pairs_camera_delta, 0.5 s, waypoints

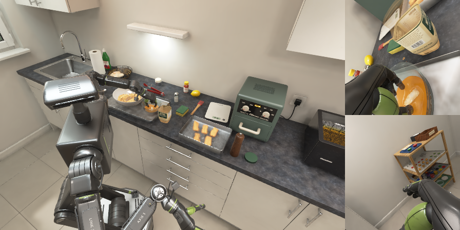R 137 426 746, 89 26 37, 14 63 -77, 96, tips 15 -12 123, 21 106 124, 4 106 126, -13 107 121, -27 101 104. L -162 -70 1444, 0 63 78, -100 2 -2, 22, tips 15 -21 125, 15 -72 126, 6 -43 74, -10 -40 66, -22 -40 59. Base. Camera 911, 1 -77 -63

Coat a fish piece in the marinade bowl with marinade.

R: position x=+0 y=+0 z=+0 thumb thumb_x=+0 thumb_y=-1 thumb_z=+0 index index_x=+0 index_y=+0 index_z=+0 middle middle_x=+0 middle_y=+0 middle_z=+0 ring ring_x=+0 ring_y=-1 ring_z=+0 little little_x=-1 little_y=+3 little_z=-2 | L: position x=-1 y=-36 z=+7 rotation rx=-0.1 ry=+0.0 rz=+0.0 grip=+1 thumb thumb_x=+0 thumb_y=+0 thumb_z=+0 index index_x=+0 index_y=+0 index_z=+0 middle middle_x=+0 middle_y=+0 middle_z=+0 ring ring_x=+0 ring_y=+1 ring_z=-1 little little_x=+0 little_y=+0 little_z=+0
